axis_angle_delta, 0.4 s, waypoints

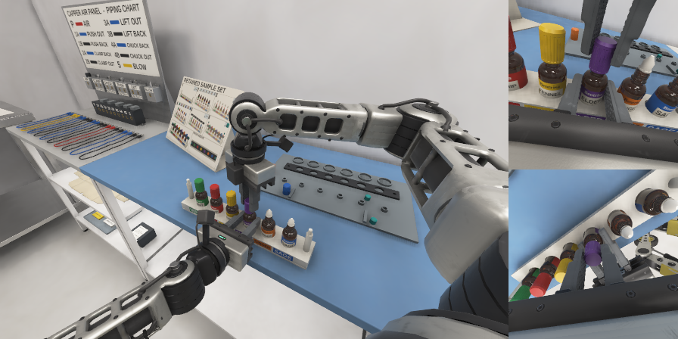R 411 -241 100, 0 0 -100, -100 -6 0, 22. L 410 -239 46, 42 -89 -17, -91 -42 0, 32. Base. Camera 113 -50 422, 69 -47 -55, -57 -82 0

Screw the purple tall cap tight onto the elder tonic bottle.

right position: 0.1 0.0 -0.3; rotation: -0.01 0.00 -1.00 15.1; gripper: 1.5
left rotation: 0.00 0.10 1.00 0.2; gripper: 0.1
base: 0.0 0.0 0.0
